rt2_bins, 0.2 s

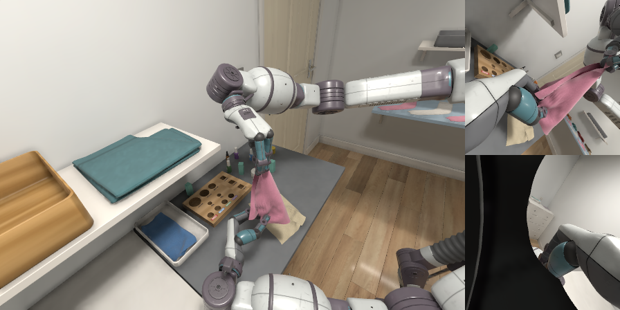R 707 149 394, -17 20 -96, -60 76 27, 0, tips 16 49 153, 30 58 153, 5 63 155. L 703 156 194, -70 -71 0, -71 70 0, 0, tips 22 -52 150, 29 -69 153, 6 -68 153. Base. Camera 625 607 755, 28 -78 -57, -96 -28 -9

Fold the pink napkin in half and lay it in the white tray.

0 132 126 132 129 128 107 255 128 128 128 128 128 128 128 128 128 125 131 133 134 123 141 255 128 128 128 128 128 128 128 128 128 128 128 128
